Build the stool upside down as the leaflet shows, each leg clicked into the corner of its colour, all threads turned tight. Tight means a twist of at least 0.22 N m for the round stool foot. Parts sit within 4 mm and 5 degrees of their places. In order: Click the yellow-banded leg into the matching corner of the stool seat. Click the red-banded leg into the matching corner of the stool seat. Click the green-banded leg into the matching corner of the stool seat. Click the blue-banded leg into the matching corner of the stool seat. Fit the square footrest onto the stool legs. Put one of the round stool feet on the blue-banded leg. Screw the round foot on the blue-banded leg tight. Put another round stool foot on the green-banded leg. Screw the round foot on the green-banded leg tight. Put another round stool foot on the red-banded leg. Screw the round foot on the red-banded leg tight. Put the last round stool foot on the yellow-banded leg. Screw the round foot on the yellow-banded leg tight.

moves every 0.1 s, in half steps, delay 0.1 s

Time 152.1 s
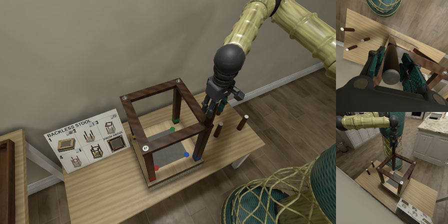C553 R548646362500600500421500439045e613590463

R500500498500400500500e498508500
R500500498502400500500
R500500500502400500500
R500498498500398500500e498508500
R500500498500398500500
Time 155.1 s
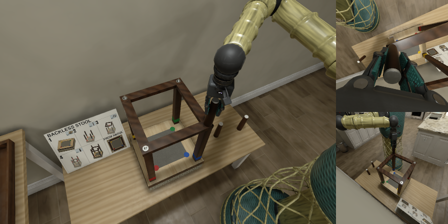C553 R548646362501600500405501530031e614589463

R497500496498600502500
R496500498498602502500
R498500498500602500500
R498500498500600500500
R498500498500600500500e500498500
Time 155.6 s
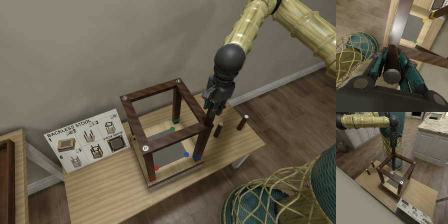C553 R548646362501600500468500595031e614588463

R498500498500602500500
R498500498500602502500
R498500498500600502500e500502500
R498500498498602500500
R498500498498602500500
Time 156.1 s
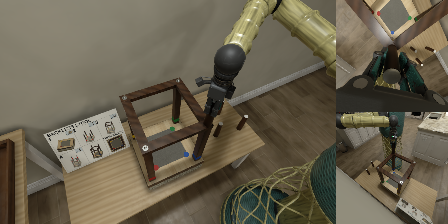C553 R548646362500600500558500581031e614587463

R498500498500602500500
R498500498500600500500e500498500
R498500498500600500500
R498500498500600500514
R498500498500560500500
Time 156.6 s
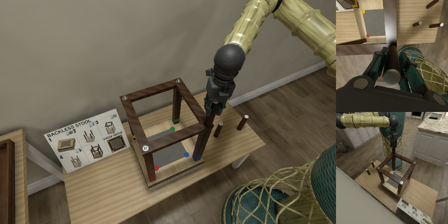C553 R548646362501600499600499500031e614586463

R498500498500498500500
R500500498500444500500e500510502
R500500498500416502500
R500500500500402502500
R500498500502400500500
